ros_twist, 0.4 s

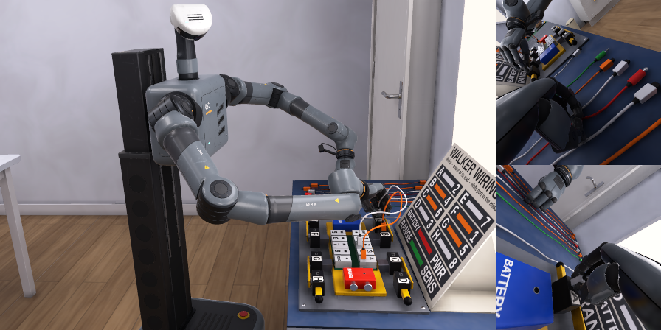R 628 -46 58, 40 24 -89, 28 89 36, 0, tips 13 46 120, 25 64 125, 6 55 124, -13 51 121. L 502 221 0, 1 0 -100, -9 100 0, 0, tips 17 -39 108, 24 -51 110, 6 -44 75, -13 -40 66. Base. Camera 609 -1358 623, -26 92 -30, 97 26 -5

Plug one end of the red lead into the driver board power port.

right_twist: {linear: {x: 0.000, y: 0.000, z: 0.000}, angular: {x: 0.00, y: 0.00, z: 0.00}}
right_gripper: {position: 0.000}
right_thumb: {thumb_x: 0.000, thumb_y: 0.000, thumb_z: 0.000}
right_index: {index_x: 0.000, index_y: 0.000, index_z: 0.000}
right_middle: {middle_x: 0.000, middle_y: 0.000, middle_z: 0.000}
right_ring: {ring_x: 0.000, ring_y: 0.000, ring_z: 0.000}
left_twist: {linear: {x: 0.001, y: -0.001, z: 0.003}, angular: {x: 0.00, y: 0.00, z: 0.00}}
left_gripper: {position: 0.000}
left_thumb: {thumb_x: 0.005, thumb_y: -0.021, thumb_z: -0.016}
left_index: {index_x: -0.003, index_y: 0.027, index_z: -0.019}
left_middle: {middle_x: 0.000, middle_y: -0.002, middle_z: -0.010}
left_ring: {ring_x: 0.001, ring_y: -0.002, ring_z: -0.008}
cmd_vel: {linear: {x: 0.000, y: 0.000}, angular: {z: 0.000}}
